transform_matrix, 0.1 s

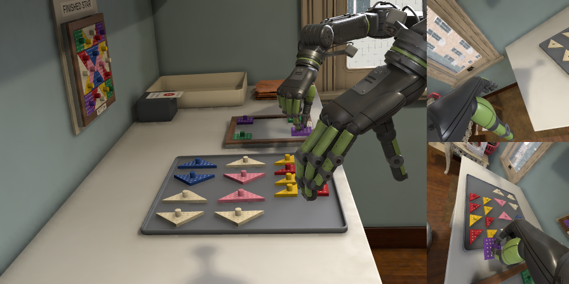R 390 -289 844, 0 0 -100, 74 68 0, 0, tips 15 36 124, 16 60 125, 7 44 66, -10 42 58, -22 41 53. L 498 316 971, 0 0 -100, -100 0 0, 96, tips 15 12 123, 21 -106 124, 4 -106 125, -13 -107 122, -28 -104 102. Base. Camera 709 846 1223, -8 -94 -33, -99 11 -8
right matrix: -0.677 0.736 0.002 0.390 0.736 0.677 0.003 -0.289 0.001 0.003 -1.000 0.844; gripper: 0.000; thumb: 0.015 0.036 0.124; index: 0.016 0.060 0.125; middle: 0.007 0.044 0.066; ring: -0.010 0.042 0.058; little: -0.022 0.041 0.053
left matrix: 0.000 -1.000 -0.002 0.498 -1.000 0.000 -0.002 0.316 0.002 0.002 -1.000 0.971; gripper: 0.096; thumb: 0.015 0.012 0.123; index: 0.021 -0.106 0.124; middle: 0.004 -0.106 0.125; ring: -0.013 -0.107 0.122; little: -0.028 -0.104 0.102
base: 0.000 0.000 0.000

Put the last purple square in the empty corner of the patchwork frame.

right matrix: -0.685 0.729 -0.003 0.381 0.729 0.685 0.004 -0.347 0.005 0.000 -1.000 0.839; thumb: 0.016 0.043 0.122; index: 0.016 0.054 0.124; middle: 0.007 0.044 0.065; ring: -0.010 0.041 0.059; little: -0.021 0.041 0.053
left matrix: 0.000 -1.000 -0.001 0.498 -1.000 0.000 -0.001 0.316 0.001 0.001 -1.000 0.971
